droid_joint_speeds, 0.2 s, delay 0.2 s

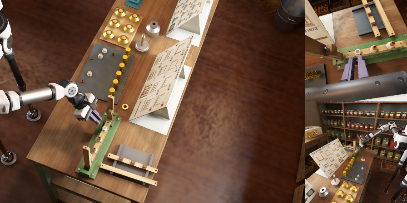R joints 76 108 -103 131 -119 51 70, 721 -90 915, 57 -1 -82, -2 -100 0, 11. Torso joints 639. Base. Camera 1015 -739 2404, -6 49 -87, 94 32 12

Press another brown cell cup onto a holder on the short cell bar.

[-0.10, 0.01, -0.07, -0.13, 0.01, -0.06, -0.01, 1.00, 0.000, 0.000, 0.000, 0.00]
